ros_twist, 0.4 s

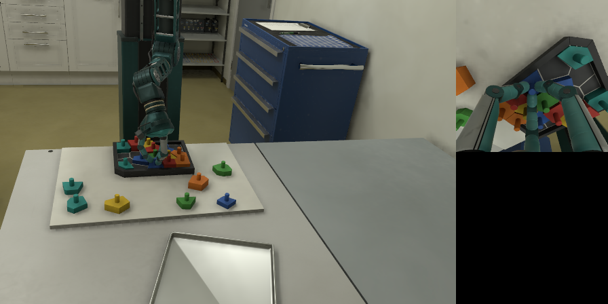R 338 -81 57, -2 0 -100, -97 -26 2, 12, tips 0 -14 152, 13 7 152, -12 7 152. Base. Camera 1451 -353 691, -81 37 -46, 37 92 10

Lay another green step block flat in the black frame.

twist: {linear: {x: 0.000, y: 0.000, z: 0.004}, angular: {x: 0.00, y: -0.01, z: 0.00}}
gripper: {position: 0.014}
thumb: {thumb_x: 0.000, thumb_y: -0.003, thumb_z: 0.000}
index: {index_x: 0.002, index_y: 0.003, index_z: 0.001}
middle: {middle_x: -0.006, middle_y: 0.004, middle_z: 0.001}
cmd_vel: {linear: {x: 0.000, y: 0.000}, angular: {z: 0.000}}
